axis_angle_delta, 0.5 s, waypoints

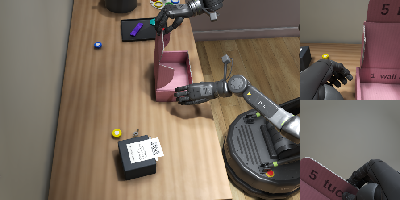R 672 -46 1054, 57 19 -80, 81 7 59, 0, tips 17 42 123, 23 54 126, 4 53 124, -12 50 122, -27 52 109. L 584 109 888, 34 -57 -75, -93 -31 -20, 59, tips 17 -10 124, 21 -84 125, 4 -84 125, -13 -85 122, -27 -87 109. Base. Camera 783 906 1836, -5 -62 -78, -100 7 0

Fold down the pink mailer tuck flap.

right position: 1.2 -0.1 -2.4; rotation: -0.26 -0.93 -0.28 22.8; gripper: 0.0; thumb: -0.1 2.4 -1.1; index: -0.4 -2.0 -1.0; middle: 0.0 -0.5 -0.3; ring: 0.1 -0.6 -0.3; little: 0.1 -0.2 -0.1
left position: -0.1 0.0 -0.6; rotation: 0.68 -0.73 -0.05 0.7; gripper: 6.1; thumb: -0.8 0.2 0.0; index: 0.0 0.0 0.0; middle: 0.0 0.0 0.0; ring: 0.0 0.0 0.0; little: 0.0 0.0 0.0
base: 0.0 0.0 0.0
